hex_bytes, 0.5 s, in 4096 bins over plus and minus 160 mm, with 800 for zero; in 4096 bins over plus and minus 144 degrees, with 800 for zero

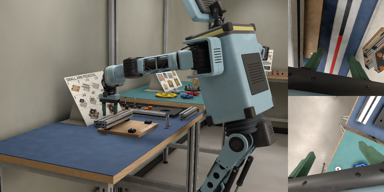R 453 312 2391, 0 100 0, -98 0 -18, 110. L -195 477 2063, 0 100 0, -91 0 42, 62. Base. Camera 525, 0 17 98, 100 -1 0

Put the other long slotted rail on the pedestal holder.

8008008008008008000007C37F89438008008006FC800800800
